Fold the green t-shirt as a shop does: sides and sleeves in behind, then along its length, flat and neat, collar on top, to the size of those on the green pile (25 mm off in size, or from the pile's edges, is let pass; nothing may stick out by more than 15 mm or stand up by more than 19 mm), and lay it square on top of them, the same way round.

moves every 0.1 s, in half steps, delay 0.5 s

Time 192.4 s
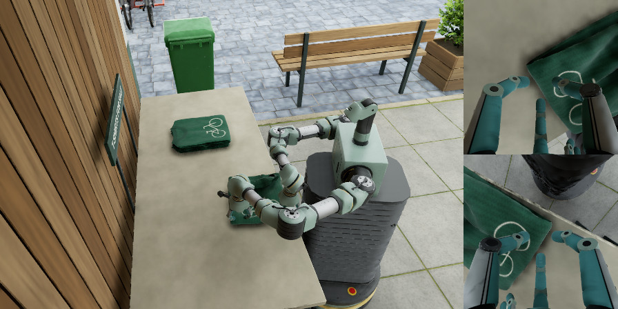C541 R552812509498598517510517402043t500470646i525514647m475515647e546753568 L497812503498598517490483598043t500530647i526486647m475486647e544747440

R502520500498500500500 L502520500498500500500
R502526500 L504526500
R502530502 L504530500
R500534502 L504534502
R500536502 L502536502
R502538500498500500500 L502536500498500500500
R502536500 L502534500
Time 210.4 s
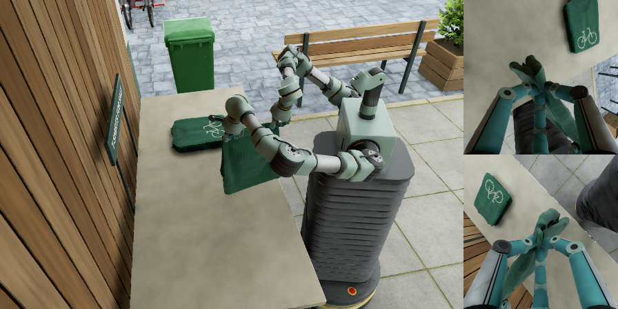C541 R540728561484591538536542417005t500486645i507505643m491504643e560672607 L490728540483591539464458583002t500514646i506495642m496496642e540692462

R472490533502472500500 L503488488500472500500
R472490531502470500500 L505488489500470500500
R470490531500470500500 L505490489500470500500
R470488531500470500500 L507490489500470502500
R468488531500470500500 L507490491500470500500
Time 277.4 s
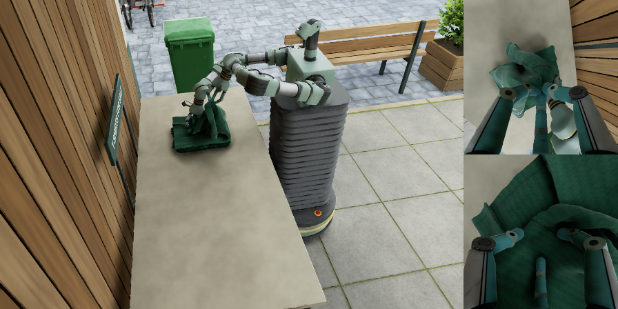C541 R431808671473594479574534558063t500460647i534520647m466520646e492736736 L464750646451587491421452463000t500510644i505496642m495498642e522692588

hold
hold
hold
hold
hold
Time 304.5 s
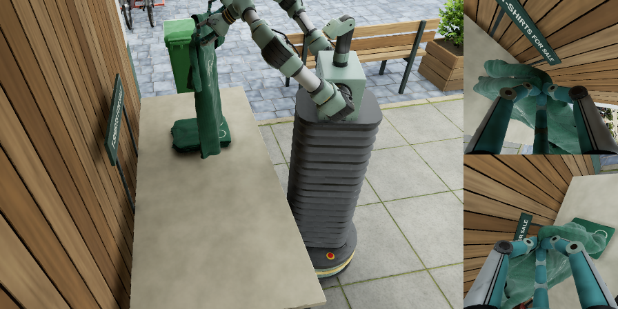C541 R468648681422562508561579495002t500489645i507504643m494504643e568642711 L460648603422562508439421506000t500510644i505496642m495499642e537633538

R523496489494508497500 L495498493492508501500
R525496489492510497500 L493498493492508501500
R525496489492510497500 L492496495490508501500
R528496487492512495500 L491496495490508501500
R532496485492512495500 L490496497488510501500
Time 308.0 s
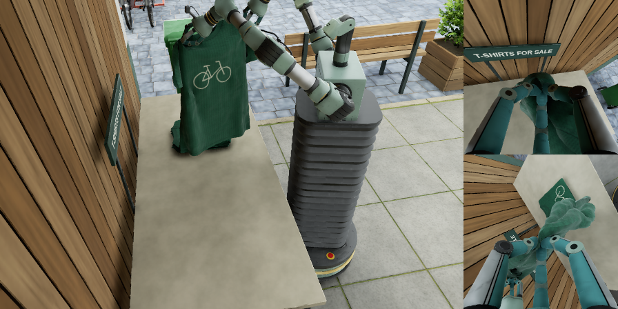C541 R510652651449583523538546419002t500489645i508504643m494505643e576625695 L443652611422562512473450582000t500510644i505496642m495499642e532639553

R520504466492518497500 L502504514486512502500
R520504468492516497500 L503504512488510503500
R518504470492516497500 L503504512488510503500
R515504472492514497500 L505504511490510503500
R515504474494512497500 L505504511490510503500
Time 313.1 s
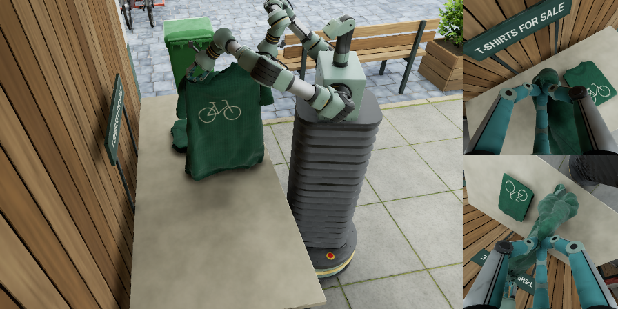C541 R525686606470595512514517403002t500489645i508504643m495505643e548635669 L447686592432573508491481598000t500510644i505496642m495499642e527647530

R513544455492500495500 L511544453497498492500
R513544453492500495500 L511544455497498492500
R513544455493500493500 L511542455495498491500
R511544455493500493500 L511542455495498491500
R511542457493500493500 L511542455495498491500
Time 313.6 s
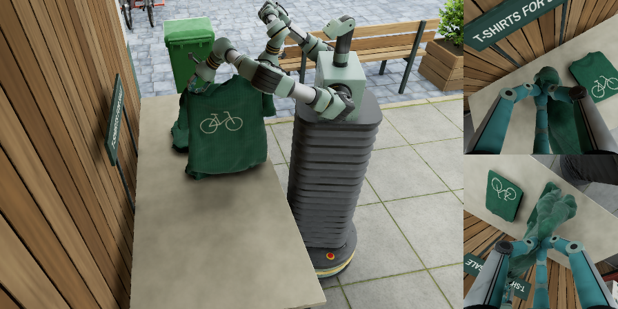C541 R527695596474596508516512402002t500489644i508504643m495505643e541641662 L449695583437577505489484598000t500510644i505496642m495499642e527650523

R511542457493500493500 L511544457495500491500
R511542459493498493500 L511542459495500493500
R511542459492500495500 L511540459495500493500
R510542461494500495500 L511540459497498494500
R512540461494500495500 L508540461497498492500
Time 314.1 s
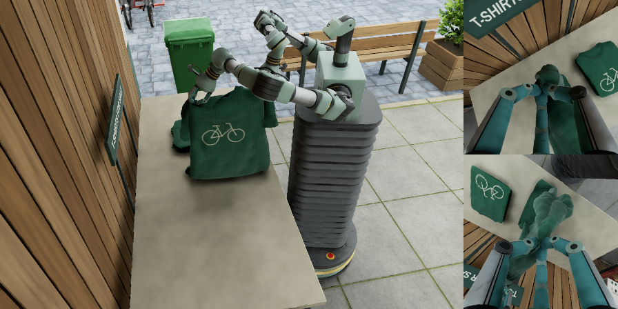C541 R528705587478597504516507402002t500489644i508504643m495505643e535648655 L450704573441581502487488598000t500510644i504496642m495499642e527654516

R512540463495500493500 L508538463497498492500
R510538463493498493500 L508538465495498493500
R510538465 L510536465495500493500
R510536467494500495500 L510536465495500493500
R510534469494500495500 L510534467497500494500
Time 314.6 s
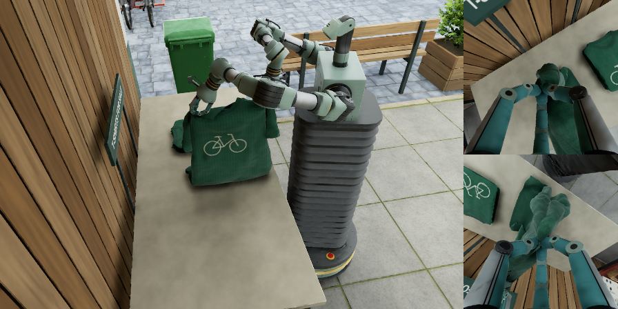C541 R530713578482598500517503401002t500489644i508504643m495505643e531656648 L452713564446584499486491599000t500510644i504496642m495499642e528657510

R510534469494500495500 L510532469497498494500
R509532471494500495500 L507530471497498494500
R509530473494500495500 L507530473
R509528475494500497500t500522486 L507528475496500496500
R507526477494500497500 L507526475496500496500
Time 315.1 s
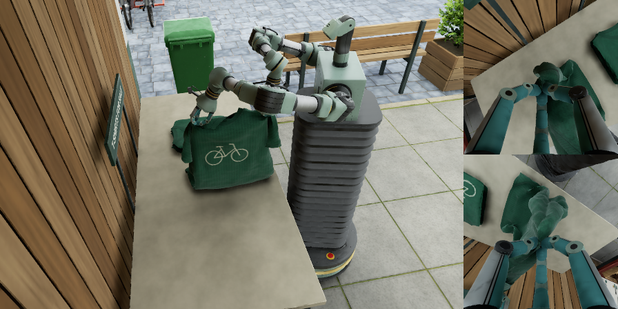C541 R531721570486599496517498401002t500489644i508504643m495505643e529663642 L453721557450587497485495599000t500510644i504496642m495499642e528661506

R507526477494500497500 L507524477496500496500
R506524479 L508524479498498496500
R508522481496498496500 L508522481498498496500
R508520483 L506518483498498496500
L505512489
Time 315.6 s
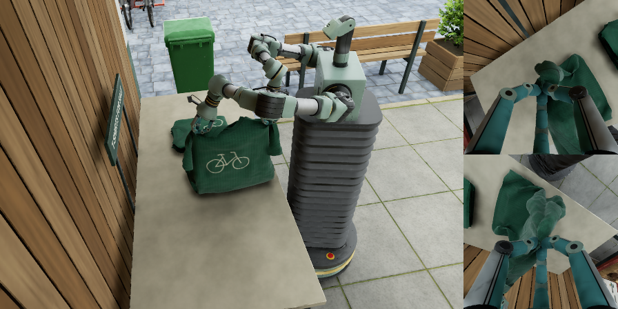C541 R532728564489599493517495402002t500489644i508504643m495505643e527669638 L454728551453588495484497599000t500510644i504496642m495499642e528664502

R505506494
L504500498
hold
hold
hold
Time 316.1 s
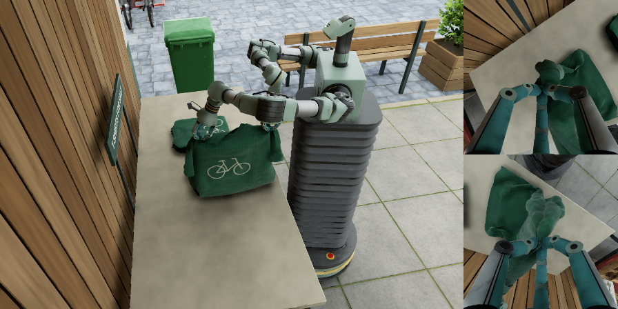C541 R533733560491599490518492402002t500489644i508504643m495505643e526674635 L455733546456590493483499599000t500510644i504496642m495499642e529667500

hold
R504496504 L503496506
R503496506
hold
hold
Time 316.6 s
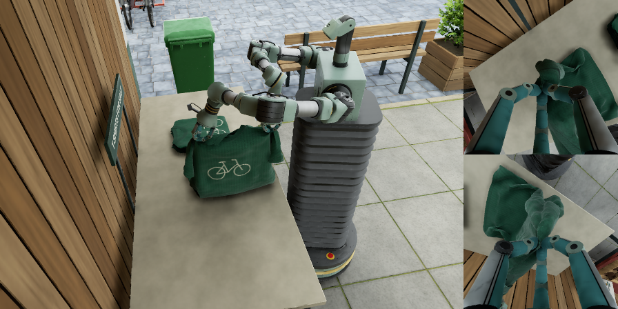C541 R533734559491599490518492402002t500489644i508504643m495505643e526675634 L455734546457590493483499598000t500510644i504496642m495499642e529667500

hold
hold
L502496502
hold
hold
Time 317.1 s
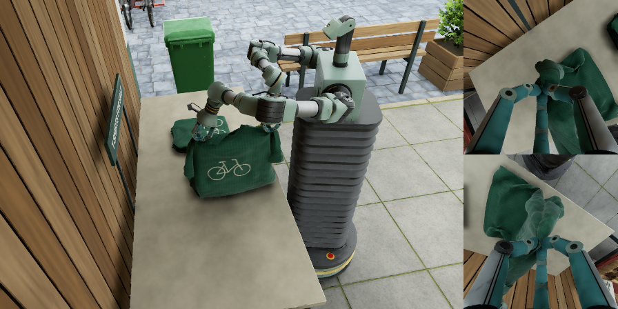C541 R533734559491599490518492402002t500489644i508504643m495505643e526675634 L455734546457590493483499598000t500510644i504496642m495499642e529667500

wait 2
R504500500498500500500 L504500498504502502500
R504504496496500500500 L504502496509504505500
R505508492494500499500 L507506491515504508500
R505510491492500501500 L505508489519504508500
R505510489492500501500 L508510485521506510500
R505512489490500501500 L508512485523506511500
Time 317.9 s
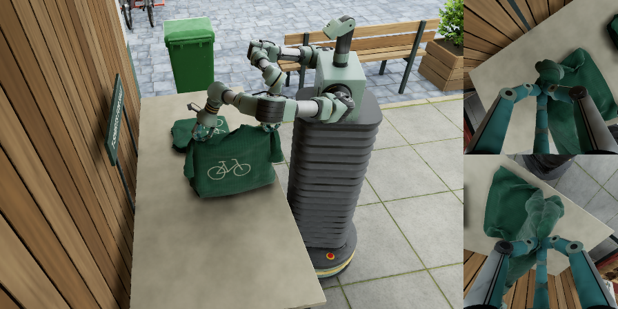C541 R533734560491599490518492402002t500489644i508504643m495505643e526675634 L455734546457590493483499598000t500510644i504496642m495499642e529667500

R507512489490500501500 L508512485527506513500
R507514489490500501500 L506514483527506513500
R506514487490500501500 L506514483529506513500
R506514487490500499500 L506514483527508513500
R505514489490500499500 L506514485527508513500
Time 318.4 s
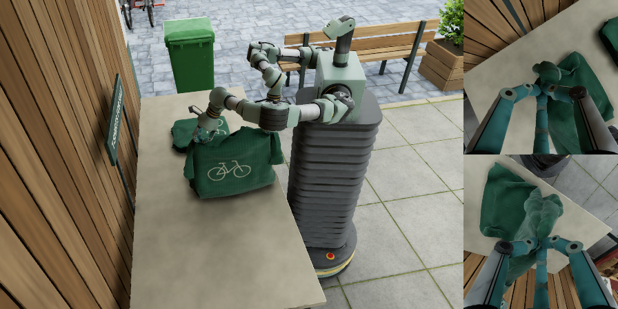C541 R533735558491599486518488402002t500489644i508504643m495505643e525678634 L455735544453588502485489598000t500510644i504496642m495499642e532671493

R507512489490500501500 L506512487523506511500
R505510492492500501500 L505510489521504510500
R505508494494500501500 L507508491517504508500
R504504496
hold
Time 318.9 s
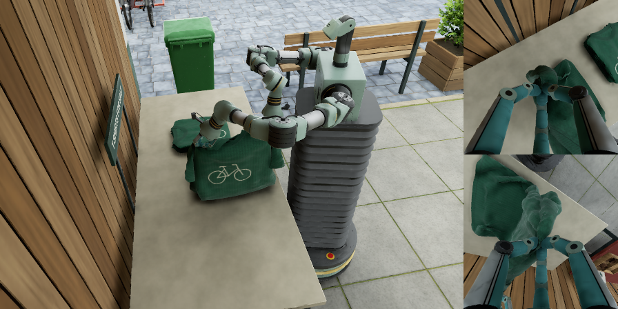C541 R534739555491598480518482403002t500489644i508504643m495505643e524682635 L456739541447582520491471595000t500510644i504496642m495499642e539681482

R504498500498500500500
L502498502502500502500
hold
hold
L504496502500500500500
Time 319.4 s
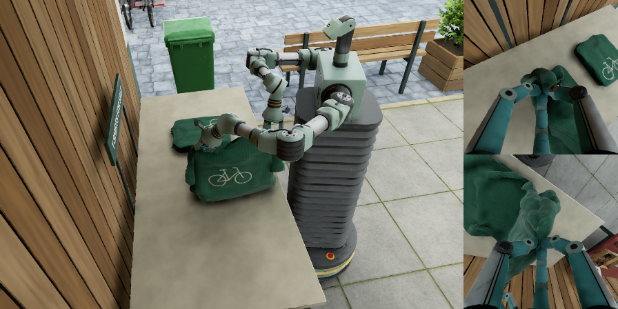C541 R534741552490596475518477404002t500489644i508504643m495505643e524686635 L456741539443575533497458591000t500510644i505496642m495499642e544687475

hold
hold
hold
hold
R504498504
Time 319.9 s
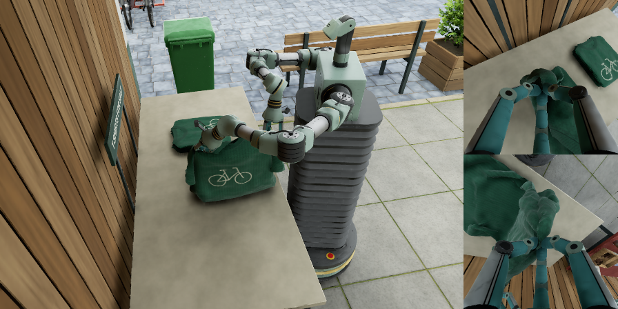C541 R534741552490596475518477404002t500489644i508504643m495505643e524686635 L456741539442574534497457590000t500510644i505496642m495499642e545688475

L502496504 B500501500
R503498506 L501496506 B500502500
R503498508 L501498508 B499503500
R501496508 L501498508 B499503500
R503496510 L503496510 B499503500
R502496514 L502496514 B499504500
R500496516 L502496518 B499505500
R500498518 L502496518 B499506500
R500498516 L500496518 B498506500
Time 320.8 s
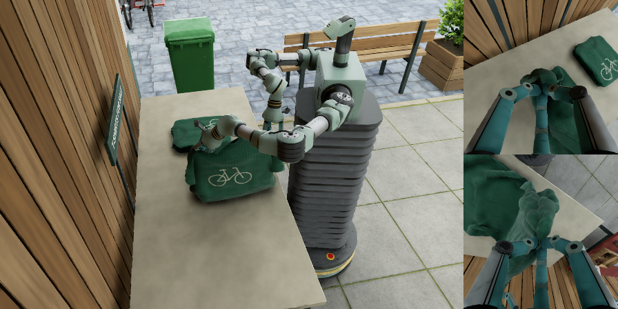C541 R534741552490596474518476405002t500489644i508504643m495505643e524686635 L456741539442574534497457590000t500510644i505496642m495499642e545688474

R500498518 L500498518 B498506500
R502496522 L502496520 B498507500
R501496524 L501496524 B498508500
R499498526 L499496526 B498508500
R499498526 L499498526 B498509500
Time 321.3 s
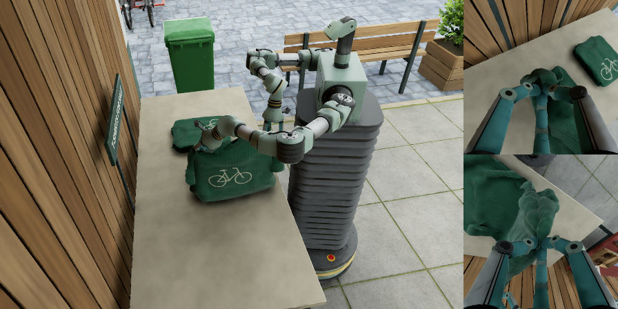C541 R534741552490596474518476405002t500489644i508504643m495505643e524686635 L456741539442574534497457590000t500510644i505496642m495499642e544688473

R499498528 L497496528 B498509500
R499498528 L497496530 B497510500
R499496530 L498496532 B497510500
R500496532 L500496532 B497511500
R500496534 L500496532 B497511500
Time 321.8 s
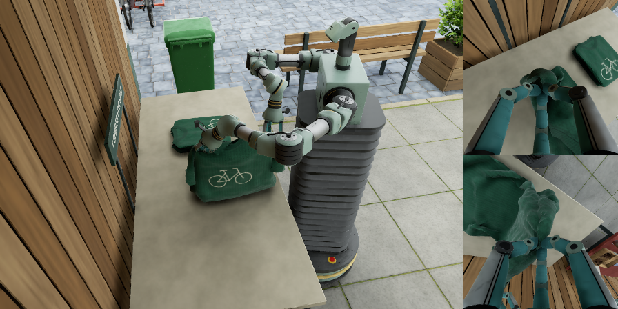C541 R534741552490596474518476405002t500489644i508504643m495505643e524686635 L457741538442574534497457590000t500510644i505496642m495499642e542688471

R498498536 L498498536 B497512500
R498498536 L496498538 B497513500
R496498538 L496498538e475494529 B497513500
R496498538 L496498538 B497513500
R497496540 L497496540 B496513500
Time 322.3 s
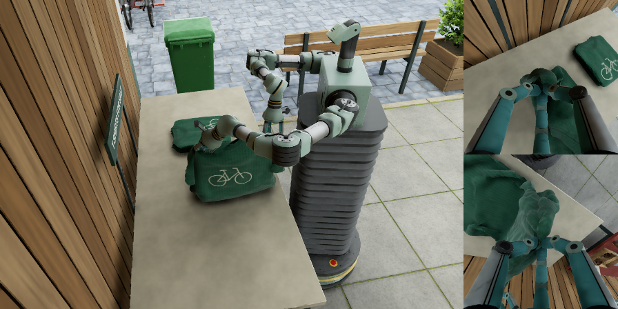C541 R535741551490596474518476405002t500489644i508504643m495505643e524687635 L456741538442574534497457590000t500510644i505496642m495499642e540687469

R497496542 L497496542 B496514500
R499496542 L497494542 B496514500
R497498542 L497496542 B497515500
R495498544 L495498544 B496515500
R495498544 L495498544 B496515500
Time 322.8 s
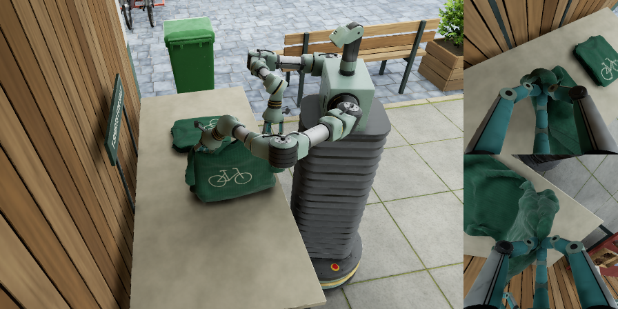C541 R534741551490596474518476404002t500489644i508504643m495505643e525687635 L456741538442574534497457590000t500510644i505496642m495499642e537686466

R495498546 L497498546 B496516500
R499498548 L499496548 B496516500
R497498548 L497496548 B496516500
R497498548 L497496548 B496516500
R497496548 L494496550 B496517500
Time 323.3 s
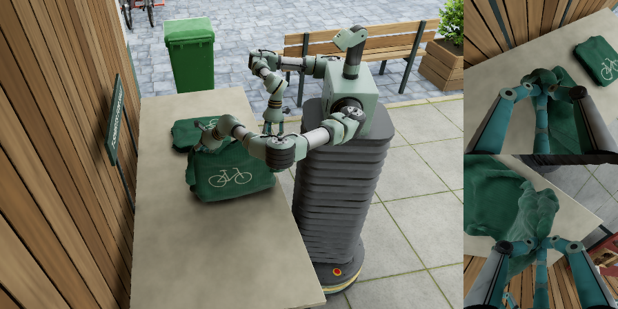C541 R534741551490596474518476405002t500489644i508504643m495505643e527687635 L456741538442574534497457590000t500510644i505496642m495499642e534686463

R495498548 L494496550 B495517500
R497498548 L495496548 B495517500
R497498548 L497496548 B496517500
R496496550 L496496550 B496517500
R494496552e518498552 L496498552 B496517500
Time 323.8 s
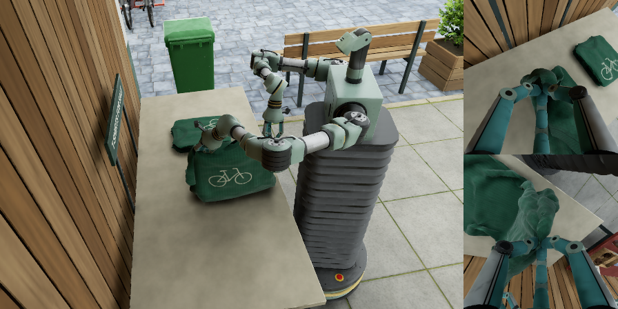C541 R534741551490596474518476405002t500489644i508504643m495505643e529688635 L456741538442574534497457590000t500510644i505496642m495499642e531686461

R494498552e520496555 L494498552 B495517500
R496498552 L496496550 B495517500
R496498550 L496496550 B496517500
R496496550 L496496550e480498552 B496517500
R494496550 L494498550 B496517500
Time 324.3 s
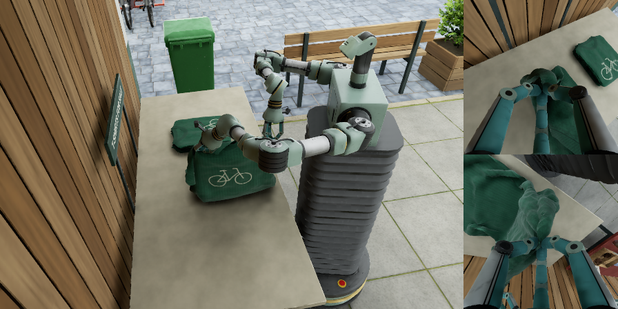C541 R534741551490596474518476405002t500489644i508504643m495505643e533688635 L456741538442574534497457590000t500510644i505496642m495499642e528686459

R494498550 L494498550 B495517500
R496498550 L496496550 B495517500
R497498548 L497496548 B496517500
R497496548 L497496548 B496517500
R495498548 L495498548 B496517500
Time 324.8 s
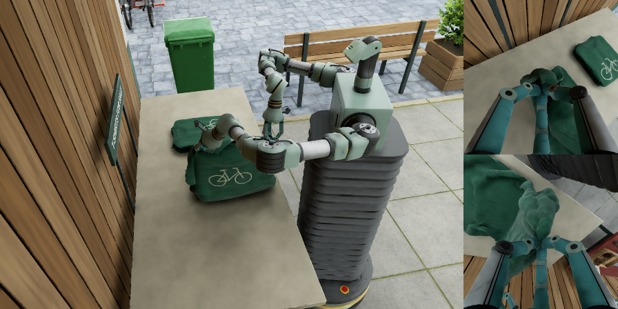C541 R534741551490596474518476405002t500489644i508504643m495505643e539687636 L456741538442574534497457590000t500510644i505496642m495499642e526685458

R495498546 L495498548 B496517500
R495498546 L497496546 B496517500
R495498546 L497498546 B495516500
R497496544 L497496544 B496516500
R497496544 L497496544 B496516500
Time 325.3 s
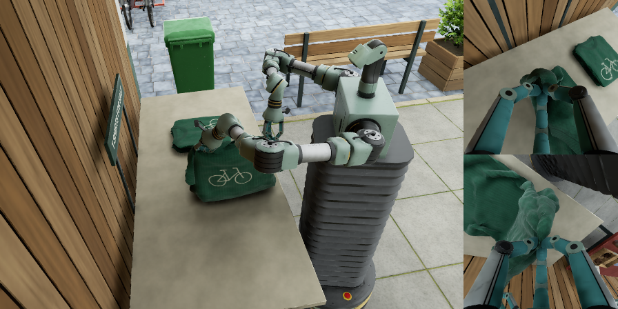C541 R534741552490596474518476405002t500489644i508504643m495505643e545688636 L456741538442574534497457590000t500510644i505496642m495499642e525685458

R495496544 L495496544 B496515500
R495498542 L495498542 B496515500
R497498542 L495496542 B496515500
R497498540 L495496542 B496514500
R498498538 L498496538 B496514500
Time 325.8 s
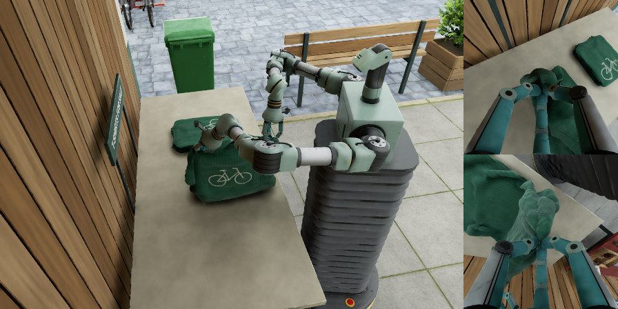C541 R534741552491596474518476405002t500489644i508504643m495505643e553688636 L456741539442574534497457590000t500510644i505496642m495499642e524685457

R496496538 L498496538 B497514500
R496496536 L498498536 B497514500
R496496534 L496498534 B497513500
R496498534 L496498534 B497512500
R498498534 L498496532 B497512500
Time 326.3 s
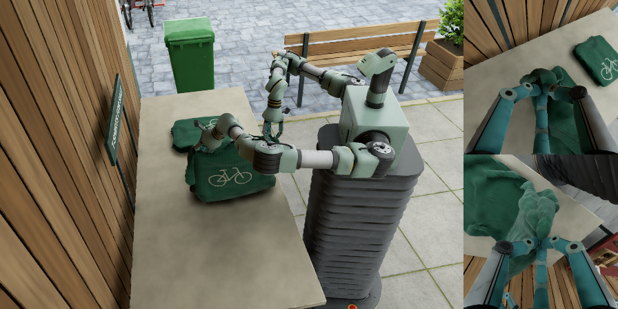C541 R534741552491596474518476405002t500489644i508504643m495505643e560689634 L456741539442574534497457590000t500510644i505496642m495499642e525686458

R498498532 L498496532 B497512500
R499498530 L499496530 B497511500
R499496528 L499496528 B497510500
R497496528 L499498526 B497510500
R499496526 L499498526 B497510500
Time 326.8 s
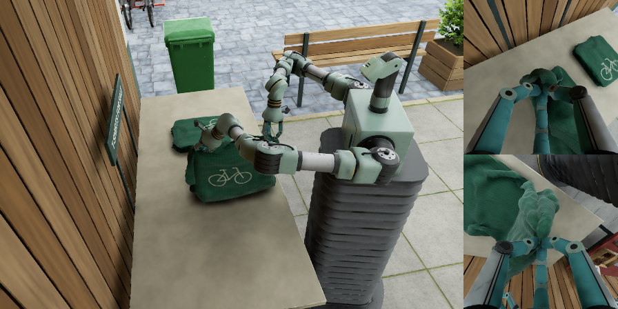C541 R534741552490596474518476405002t500489644i508504643m495505643e566689632 L456741539442574534497457590000t500510644i505496642m495499642e525687458

R499498524 L500496522 B498509500
R500498520 L500496520 B498508500
R498498520 L498496520 B498508500
R498498520 L500498520 B498508500
R500496518 L500496518 B498507500
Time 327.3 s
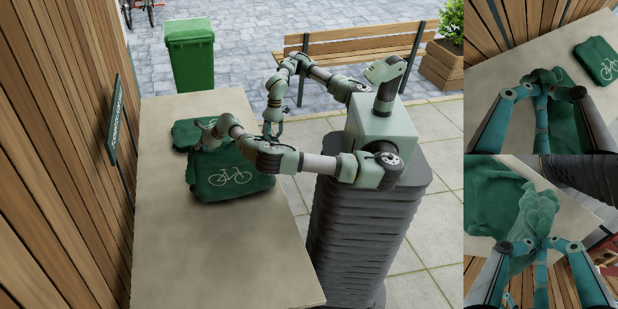C541 R534741553490596474518476405002t500489644i508504643m495505643e572690630 L456741540442574534497457590000t500510644i505496642m495499642e527688459

R500496514 L500496514 B498506500
R500496514 L500496514 B499506500
R501496512 L503496512 B499505500
R499496512 L501498510 B499504500
R501498508e506492503 L501498508 B499504500
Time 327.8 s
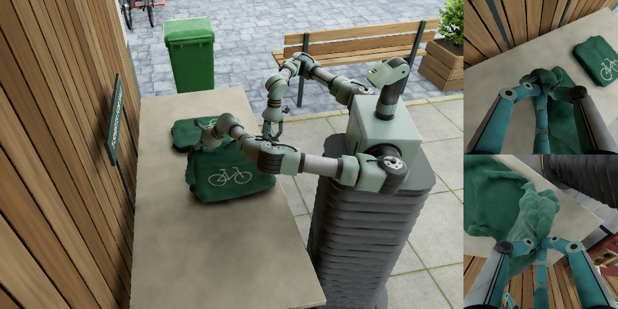C541 R534741553491596474518476405002t500489644i508504643m495505643e576690628 L456741540442574534497457590000t500510644i505496642m495499642e528689460

R501498508e504494502 L503496508 B499503500
R502496504 L502496504 B499503500
R504496504
L504498500
B500501500
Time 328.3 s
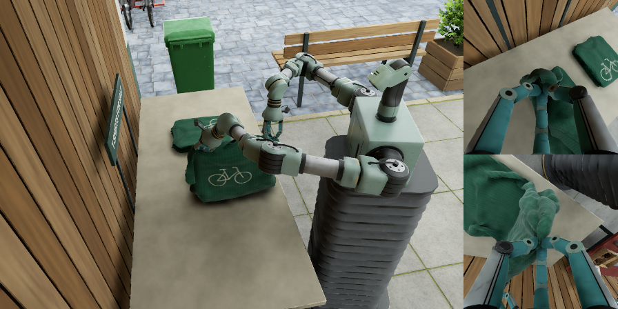C541 R534741553491596474518476405002t500489644i508504643m495505643e579690626 L456741540442574534497457590000t500510644i505496642m495499642e529689461

R502498500 L502498500
hold
hold
hold
L504496496
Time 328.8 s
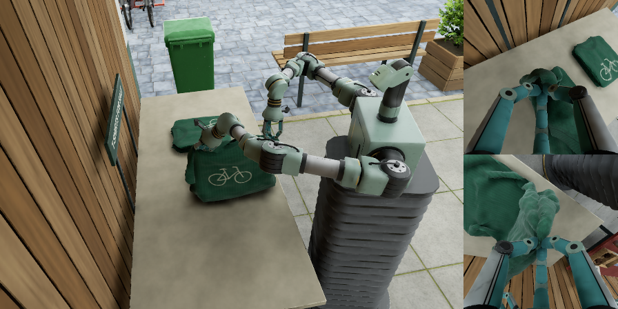C541 R534741553490596474518476405002t500489644i508504643m495505643e580689626 L456741540442574534497457590000t500510644i505496642m495499642e530690462

R502494498 L504494496
R502496498
Re496506498 Le501510508
Re496510498 Le503514506
Re496514498 Le503516508
Re496516496 Le503518508
Re496518496 Le503520508
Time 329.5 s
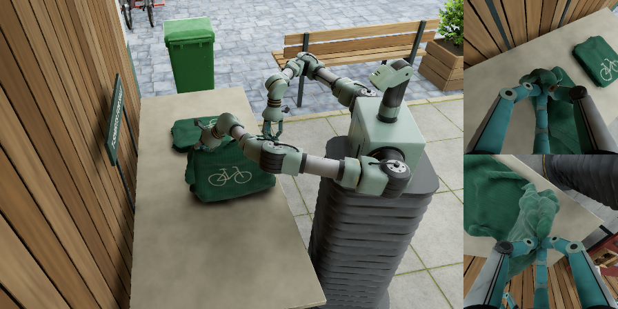C541 R534741554490596474518476405002t500489644i508504643m495505643e580689626 L456741541442574534497457590000t500510644i505496642m495499642e530690462

R502494496e496520496 Le505522509
Re497522494 Le505524511
Re497524494 Le507526511
Re497526494 Le507530513
Re497528492 Le507530513
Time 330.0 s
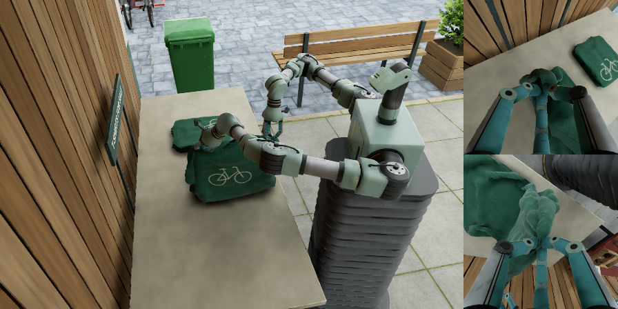C541 R534741554491596474518476404002t500489644i508504643m495505643e580691626 L456741540442574534497457590000t500510644i505496642m495499642e530691462

Re497528492 Le509532513
Re497530492 Le508532515
Re497530492 Le510532515
Re497528490 Le510532517
Re497528490 Le510534519
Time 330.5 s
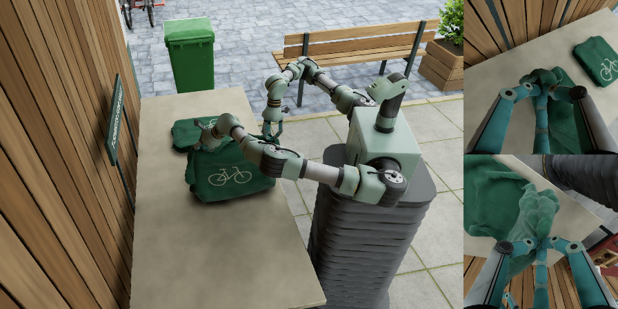C541 R534741554490596474518476405002t500489644i508504643m495505643e580695625 L456741540442574534497457590000t500510644i505496642m495499642e531694462

Re497528490 Le512536519
Re497528488 L504496496e512536521
Re497526490 Le512534521
Re497524490 Le512532521
Re497520492 L504498496e510528521
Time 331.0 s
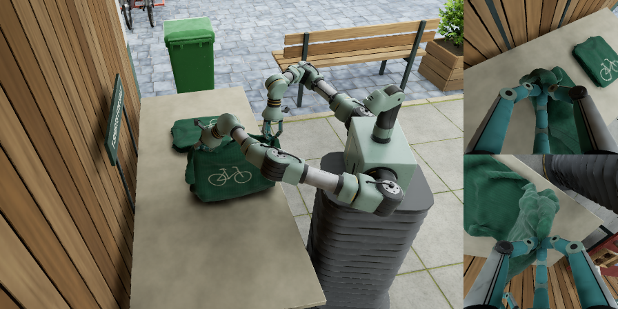C541 R534741554490596474518476405002t500489644i508504643m495505643e580700624 L456741541442574534497457590000t500510644i505496642m495499642e532700463

R504498496e497518492 Le508524519
Re497514494
R502500496
hold
hold
